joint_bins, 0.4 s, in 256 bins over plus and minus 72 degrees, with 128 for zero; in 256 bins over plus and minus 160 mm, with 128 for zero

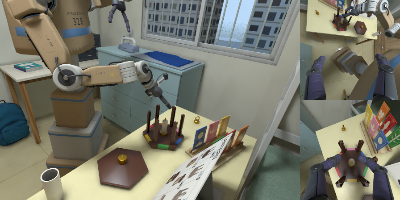R joints 24 15 -17 85 -44 -52 133, 534 -177 207, 58 29 -76, 39 -92 -5, 44, tips 0 -30 146, 0 30 146. L joints 107 36 -57 142 -80 24 -93, 263 101 521, 14 -47 -87, -55 -77 33, 126, tips 0 75 146, 0 -74 147. Torso joints 658. Base. Camera 437 -918 597, 2 89 -45, 100 2 7

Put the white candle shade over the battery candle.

116 130 155 159 96 133 166 88 128 128 128 128 128 128 128 128 128 128 128 128 128 255 128 128 128 128 128 128 127 128 128 128
